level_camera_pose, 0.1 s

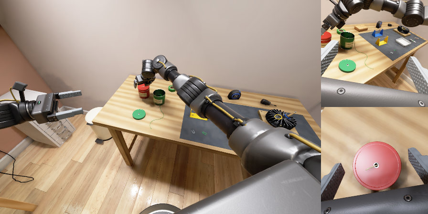R -117 492 706, -27 81 52, 88 0 47, 103. L -312 322 349, 88 12 45, 46 -5 -89, 110. Camera 1413, 0 71 70, 100 0 0
R471623427473581552588500547103 L422581337588512545546495411110

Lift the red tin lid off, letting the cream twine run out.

R471626426473581552588500547102
